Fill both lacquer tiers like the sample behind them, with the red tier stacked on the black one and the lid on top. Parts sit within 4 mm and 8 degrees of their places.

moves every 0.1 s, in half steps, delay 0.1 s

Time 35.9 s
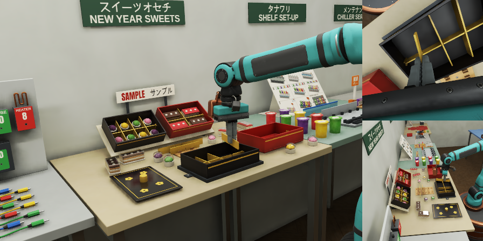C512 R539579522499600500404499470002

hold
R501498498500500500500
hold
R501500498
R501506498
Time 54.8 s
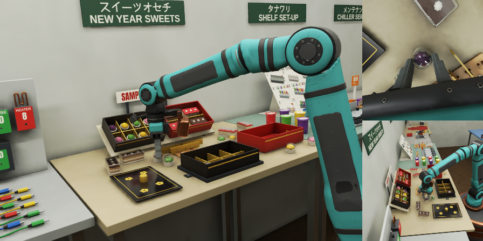C512 R472592540499600500495500600036

R504466495
R515436486500494500500
R533414474500486500500
R561398451500472500500
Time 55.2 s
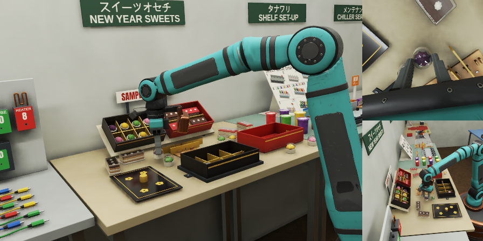C512 R473587539500600500493500600036

R587398432500462500500
R607420413500452500500
R618448406500448500500
R616486405500448500500
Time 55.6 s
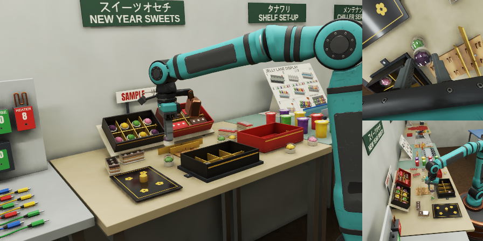C512 R486573529499600500473499596036

R607514413501450498500
R586532430501460498500
R561534449499472498500
R536524471498484499500
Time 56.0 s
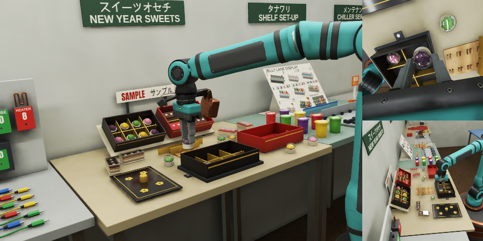C512 R502575516500600501450499586036

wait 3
R502498499
hold
R502504499
R502514499
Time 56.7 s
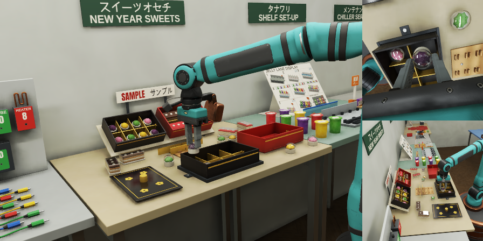C512 R505577514500600500445500584036

R502534499
R502556499
R502566499
R502560499
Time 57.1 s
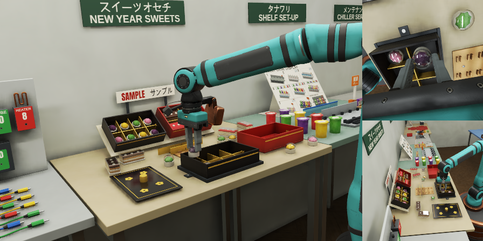C512 R505582514500600500445500584036

R502542499502500501500
hold
hold
hold
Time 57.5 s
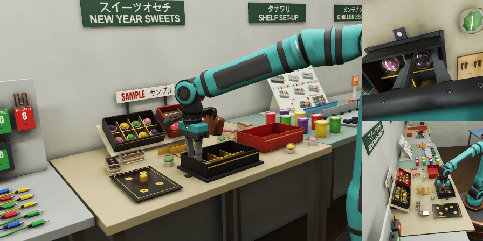C512 R505590514500600500445500584036

hold
R502498499500500500510
R502498499500500500505
hold
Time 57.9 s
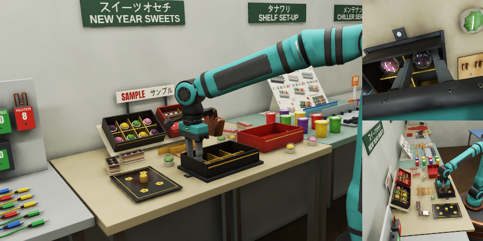C512 R505590514500600500445500584046

hold
hold
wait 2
R501482498
R501466498
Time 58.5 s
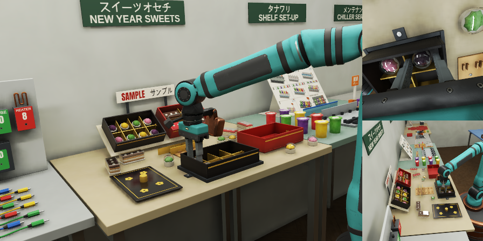C512 R505590514500600500445500584041

R500436500
R498416501
R484414510
R465428519
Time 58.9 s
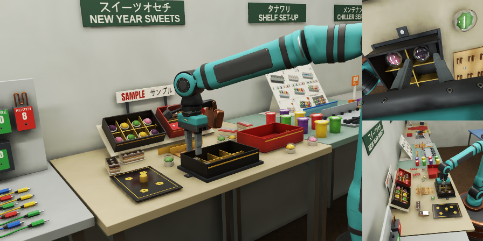C512 R505581514500600500445500584041

R437462535
R412496549
R400534556
R402558554
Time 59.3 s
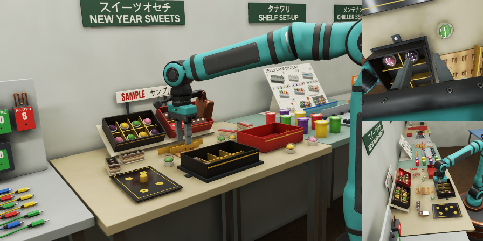C512 R495575520500600500445500584041

R422562543
R445550529
R470530518
hold
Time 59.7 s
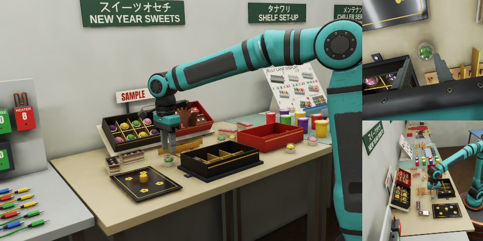C512 R482585527500600500445500584041

hold
hold
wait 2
R506510500500500500514
R510522501
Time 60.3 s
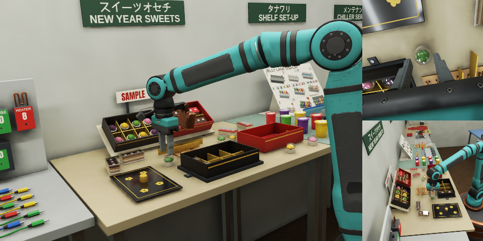C512 R481586527500600500445500584041

R510534501
R508534500
R504526499
hold
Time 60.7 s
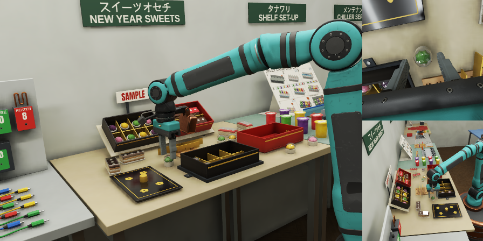C512 R482591528500600500445500584055

hold
hold
hold
R502498499500500500479
hold
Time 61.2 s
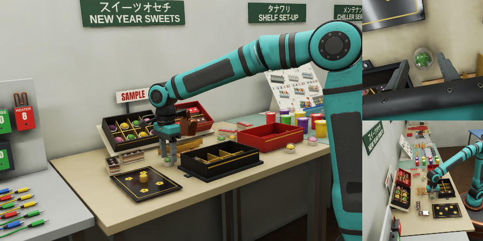C512 R482593528500600500445500584055

hold
R502496499500500500496
hold
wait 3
R501480498
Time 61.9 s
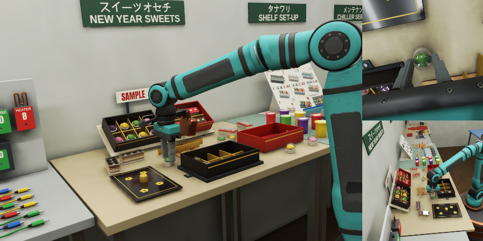C512 R482593528500600500445500584037

R505458497
R517424491
R539398480
R576386462
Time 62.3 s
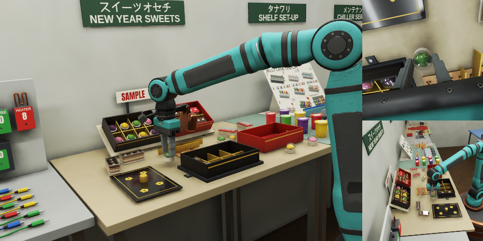C512 R483586527500600500445500584037

R610388447
R639416433
R654450425
R657496424500500500500
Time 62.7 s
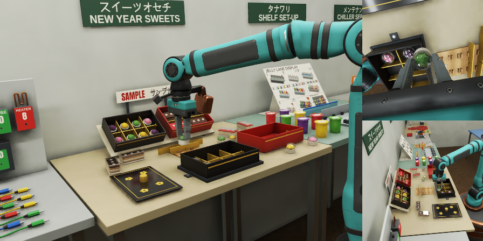C512 R503570518500600500445500584037

R647530427
R620546442
R588548457
R551534476
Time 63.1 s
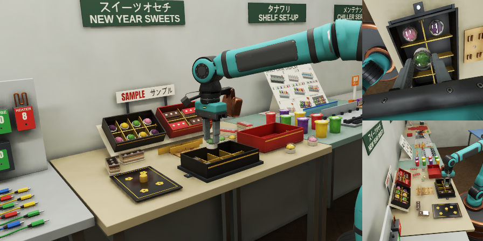C512 R521574509499600500445499584037

R525518487
hold
hold
hold
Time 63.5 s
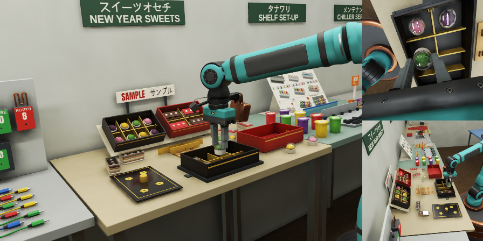C512 R526577507500600500445500584037

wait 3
R498498499
hold
hold
R501498498
hold
hold
R502512499
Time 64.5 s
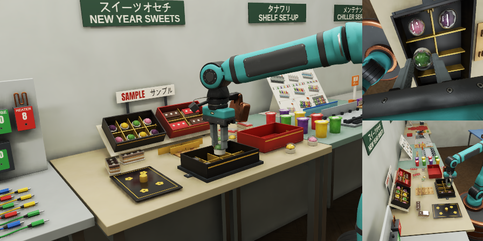C512 R526577507500600500445500584037

R502526499
R502550499
R501568498
R501568498
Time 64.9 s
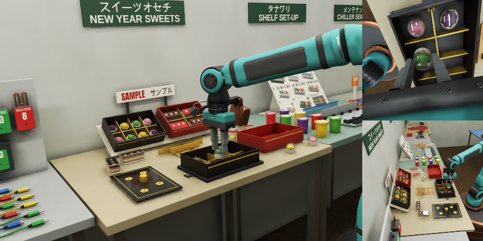C512 R526582507500600500445500584037

R501556498
R502534499
hold
hold
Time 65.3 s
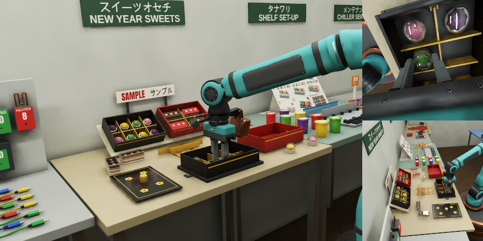C512 R526591507500600500445500584037

hold
hold
R501498498500500500510
R501498498500500500505
hold
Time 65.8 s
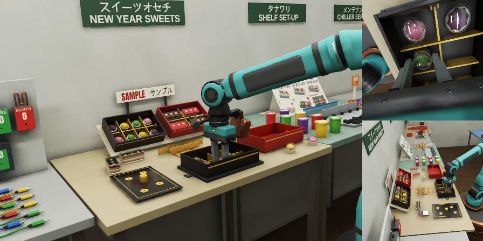C512 R526591507500600500445500584045

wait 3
R501480498
R501460498
R502434501
R505422506500502500500
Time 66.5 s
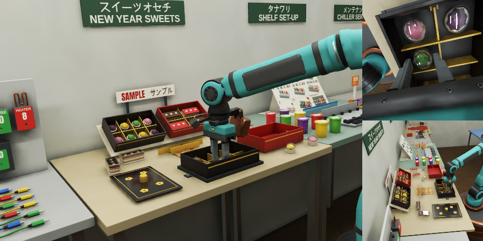C512 R526589507500600500445500584042

R510434528500508500500
R516456557500518500500
R526480600500530500500
R535492634500538500500
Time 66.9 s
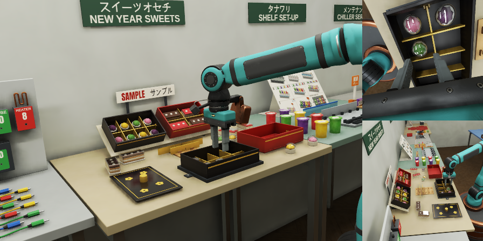C512 R527579510500600500448500586042

R544496659500546500500
R547498671500548500500
R550498676502550499500
R550500676502550499500
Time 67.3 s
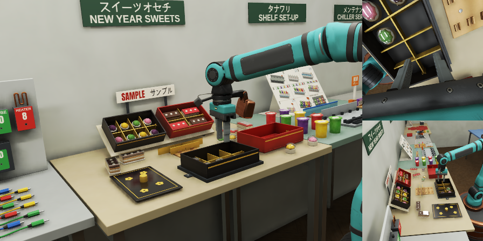C512 R532578532499600499469500595042

R552500676502552499500
R552502676501552498500
R548514673501550498500
R545530662501546498500
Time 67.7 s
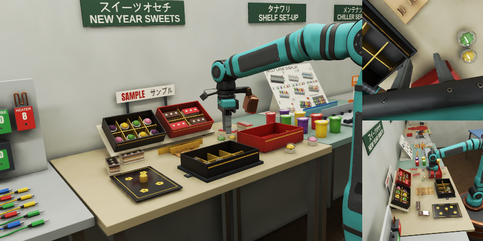C512 R541578563499600499499501600042

R536542630502538501500
R528544594502528501500
R517532553
hold
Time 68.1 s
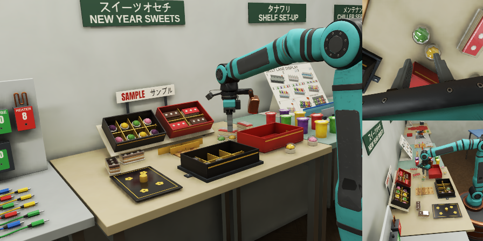C512 R546584582499600499518501598042

hold
hold
hold
R504512501500500500514
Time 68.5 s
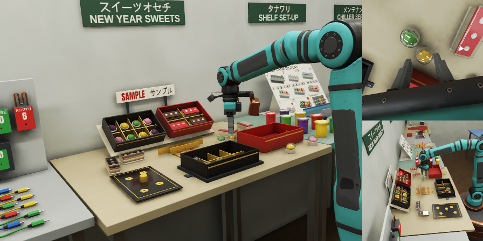C512 R547586586499600500521500598042

R508524500
R510534501
R508536500
R504526499
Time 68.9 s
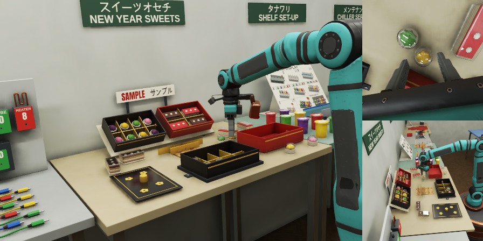C512 R548590586499600500521500598056

hold
hold
hold
hold
R501498498500500500478
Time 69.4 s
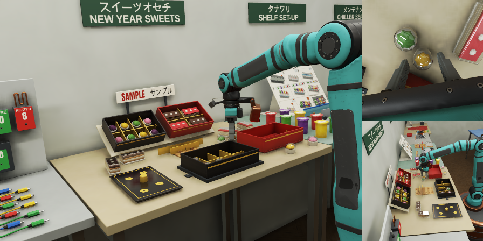C512 R548593586499600500521500598056

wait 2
R502498499
hold
R502498499502500501496
hold
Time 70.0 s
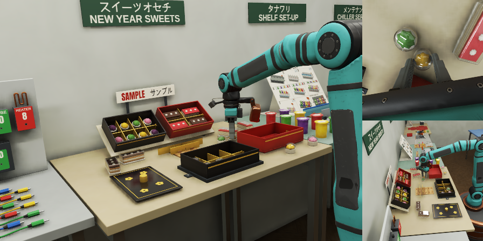C512 R548593586500600500521500598037

hold
hold
R501482498
R499462496
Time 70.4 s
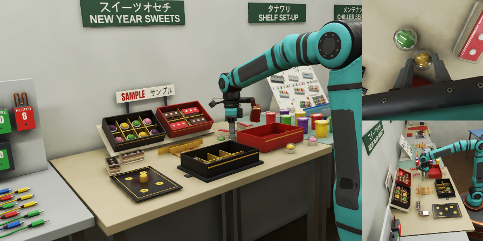C512 R548593586499600500521500598036

R494430486500496500500
R487404467500490500500
R470394434500478500500
R455398401500466500500
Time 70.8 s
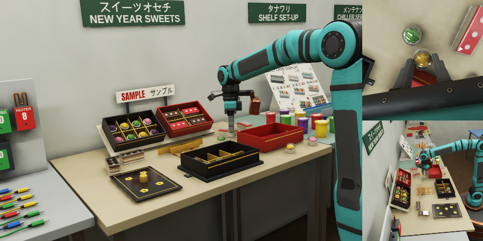C512 R547583583500600500518500598036

R439426371500456500500
R431454354500450500500
R427480347498446499500
R426492344498446499500
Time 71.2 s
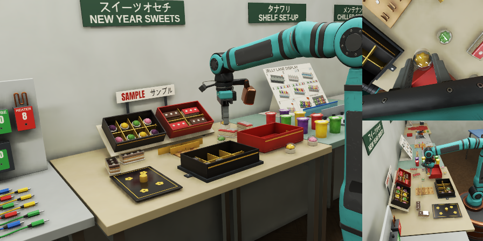C512 R537571564500600501495499600036

R424498343498446501500
R424500343499446502500
R429512347499448502500
R434524359499450502500
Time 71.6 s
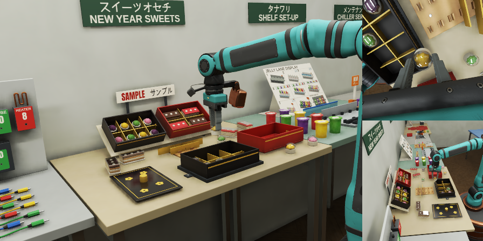C512 R524571537500600501463499593036

R448536386498460501500
R462538418498472501500
R479528452498484499500
R490516476
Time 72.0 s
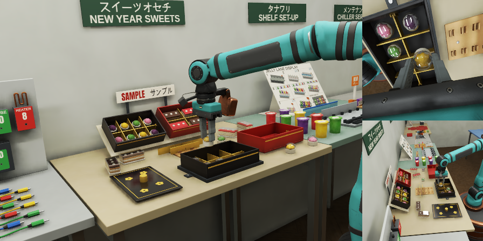C512 R517576523500600500448500585036

hold
R499500496
hold
hold
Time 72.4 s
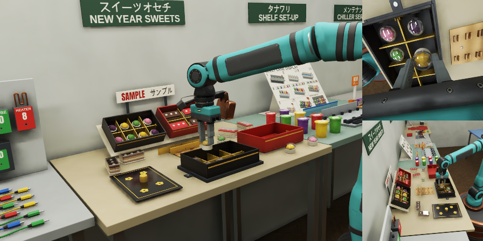C512 R516578521500600500446500584036

R501510498
R502526499
R502550499
R502568499
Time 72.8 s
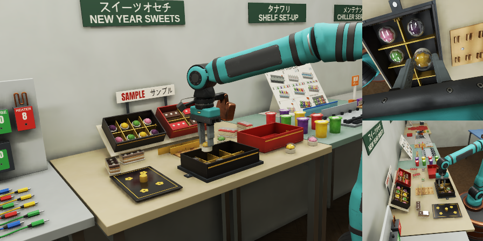C512 R516580521500600500446500584036

R501568498
R501556498
R501534498
hold
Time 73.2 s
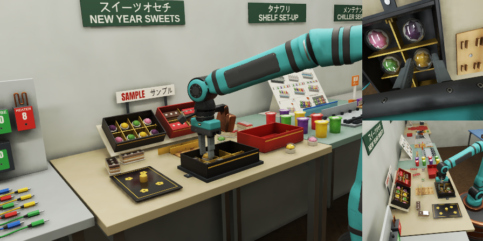C512 R516590521500600500446500584036

hold
R502498499
hold
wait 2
R502498499500500500510
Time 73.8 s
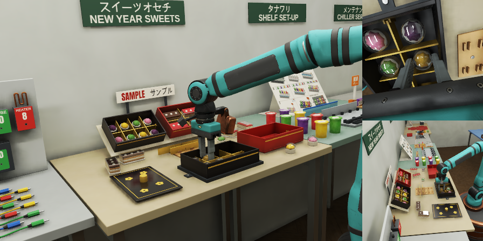C512 R516591521500600500446500584036

R502498499500500500505
hold
hold
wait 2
R501480498
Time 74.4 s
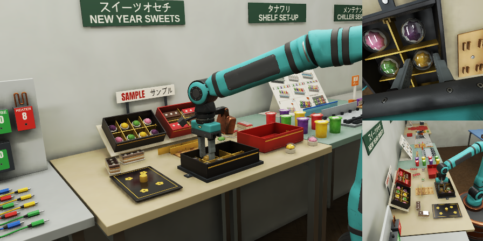C512 R516592521500600500446500584041

R501458498
R502424499
R508402500501502502500
R530402505501508502500
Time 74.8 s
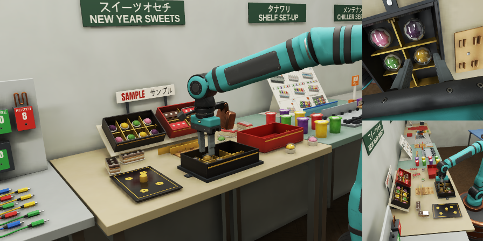C512 R516583521500600500446500584041

R559420513500516500500
R599450524500528500500
R634472534500538500500
R660490538500546500500
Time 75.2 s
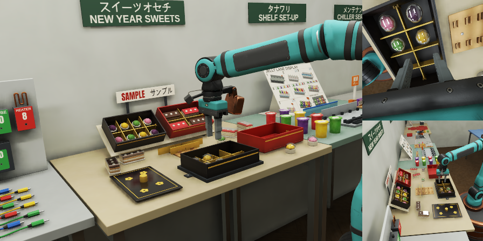C512 R525573524500600500454500589041

R671496541500550500500
R677498543501550498500
R677500543501550498500
R679508543501550498500
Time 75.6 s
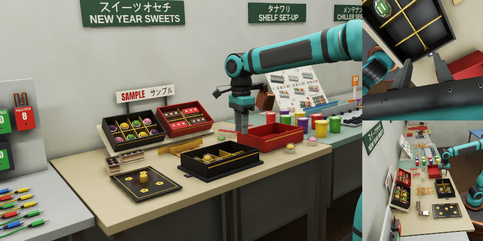C512 R555572531499600500482500598041

R678520541501552498500
R671546541501550498500
R662568538501548496500
R631574531501538496500
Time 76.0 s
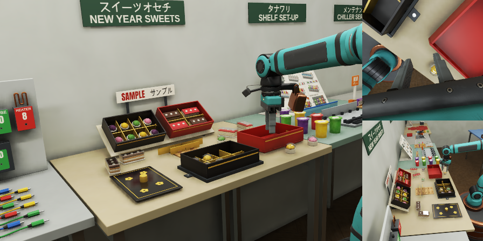C512 R581578538498600500509501600041

R596564522501528496500
R557540513
hold
hold
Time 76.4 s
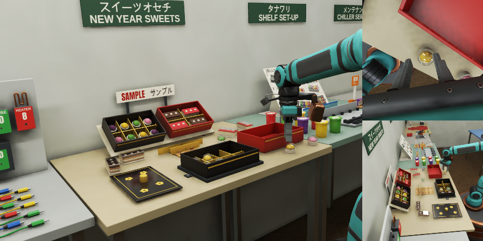C512 R593586541499600500520500598041

R502502499
hold
hold
hold
R504510499500500500514
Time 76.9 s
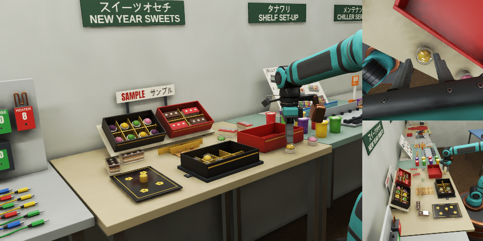C512 R594586541500600500521500598041

R508524500
R510534501
R508536500
R504526499
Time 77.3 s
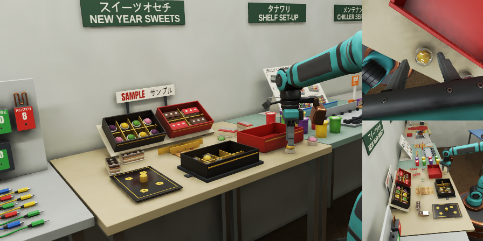C512 R595590541500600500521500598055

hold
hold
hold
hold
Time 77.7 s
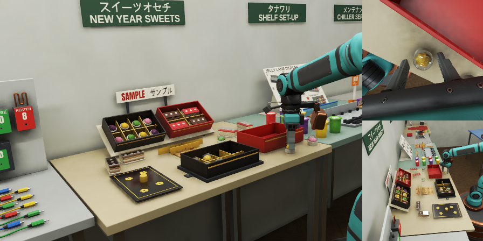C512 R595593541500600500521500598055

R501498498500500500479
hold
hold
R501498498500500500496
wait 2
R499480498
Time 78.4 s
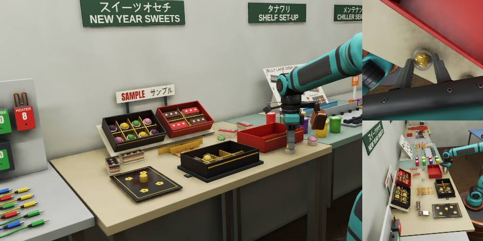C512 R595593541500600500521500598036

R495460496
R477426487502492501500
R451404475500482500500
R413398457500466500500
